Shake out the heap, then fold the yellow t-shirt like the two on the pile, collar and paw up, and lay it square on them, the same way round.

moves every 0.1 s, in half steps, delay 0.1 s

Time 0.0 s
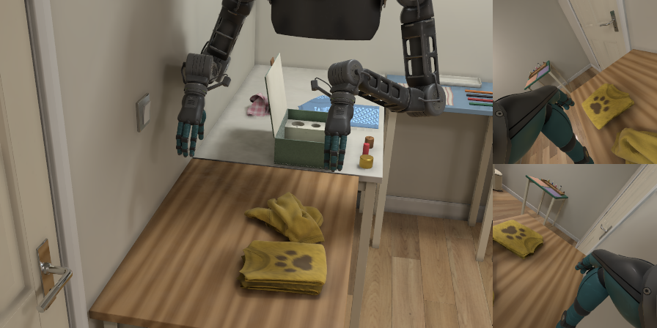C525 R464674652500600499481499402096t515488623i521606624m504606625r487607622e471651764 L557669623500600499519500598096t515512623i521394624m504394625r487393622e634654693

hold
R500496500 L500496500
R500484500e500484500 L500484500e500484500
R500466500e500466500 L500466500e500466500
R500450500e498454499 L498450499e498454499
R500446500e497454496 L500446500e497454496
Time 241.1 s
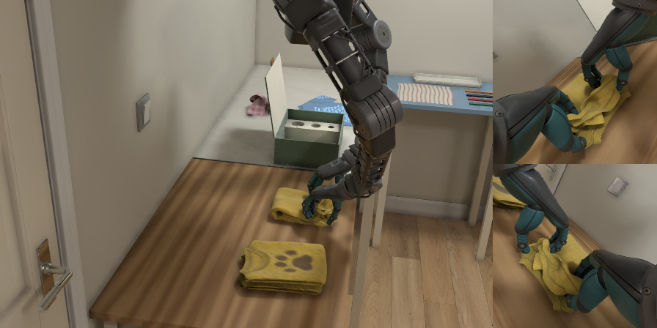C525 R563732681485599497403484482031t515527624i521572625m504573625r487569622e600620747 L556732651486599509582516446044t515483624i521424625m504423625r487423621e571619576

R497492501t500495501i500502501m500502501r500503500
R493492501t500492501i500504500m500503500r500507500
Rt500491500i500505500m500504500r500510500
hold
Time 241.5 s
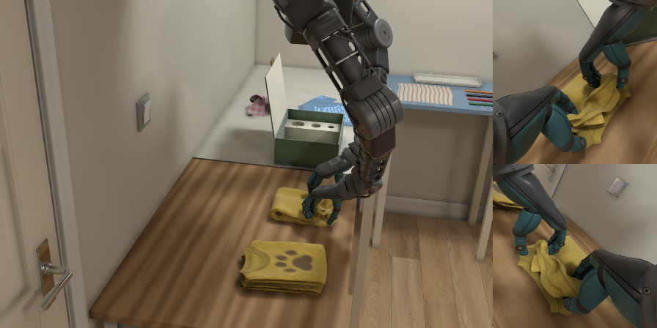C525 R562731682485599497403485482042t515519625i521576625m504576626r487575622e601620747 L556732651486599509582516446044t515482625i521424625m504423625r487423621e571619576

R498500499m500502500
hold
hold
hold
Lt502503500m500501500
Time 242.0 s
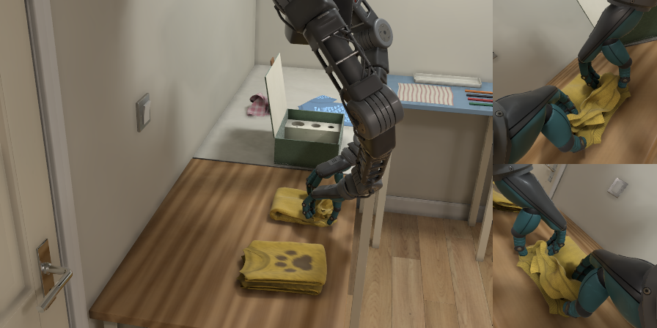C525 R562731681485599497403485482047t515516624i521578625m504578626r487579622e601620747 L556732651486599509582516446044t515483624i521424625m504424625r487423621e571619576

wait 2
R500502500
R500506500502500501500
R500508500 Lm500499500
R500506500
R500504500
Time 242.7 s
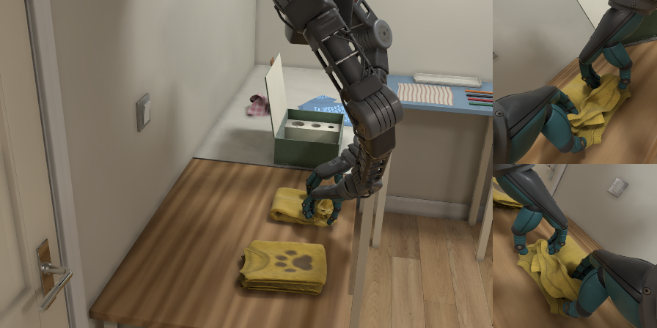C525 R562732681484599498403484482047t515516624i521578625m504578626r487579622e600620746 L556732651486599509582516446044t515483624i521424625m504424625r487423621e571619576

R500504500
Rt500499500 Lt501503501
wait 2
R499504502499500497500 L500506500501500498500
R499506502501502494500 L498506499500500496500
R499506502501502494500t501499501i500501500 L498506499498500495500
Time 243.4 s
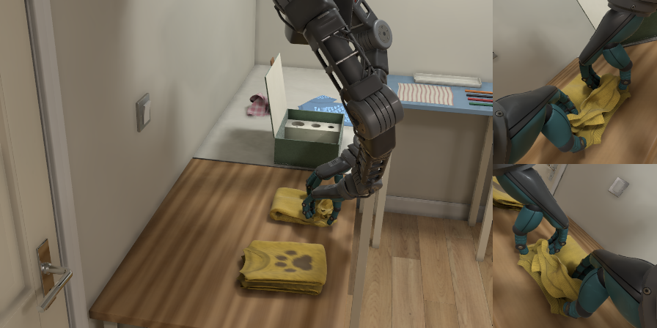C525 R562732681486599497403486482047t515516624i521578625m504578626r487579622e601620746 L556732651487599509582516446044t514483625i521424625m504424625r487423621e572618576

hold
Rt501498501 L500504500t502503500
Ri501501500
R499506502t501505500i500497500m500498500r500493500 L500504500501500503500t501496500i500502500m500501500r500506500
